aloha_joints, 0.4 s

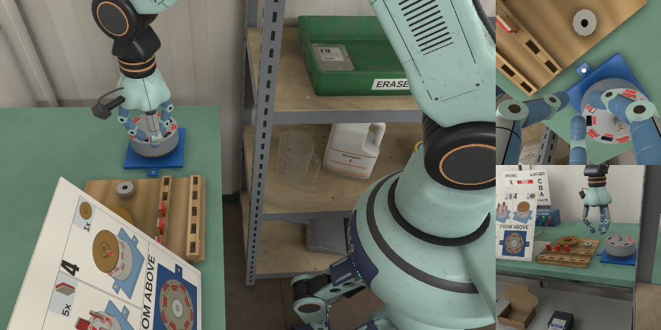R joints 21 24 97 3 50 47, 466 -184 104, 1 -2 -100, 35 -94 2, 23, tips 0 -19 147, 17 10 147, -17 10 147. Torso joints 269. Base. Camera 336 367 584, -8 -69 -72, -100 8 4
[0.365, 0.425, 1.692, 0.049, 0.878, 0.821, 0.16, 0.000, -0.019, 0.147, 0.017, 0.010, 0.147, -0.017, 0.010, 0.147, 0.269, 0.000, 0.000, 0.000]

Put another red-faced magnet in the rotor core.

[0.188, 0.354, 1.848, 0.037, 0.801, 0.461, 0.16, 0.000, -0.019, 0.147, 0.017, 0.010, 0.147, -0.016, 0.010, 0.147, 0.269, 0.000, 0.000, 0.000]
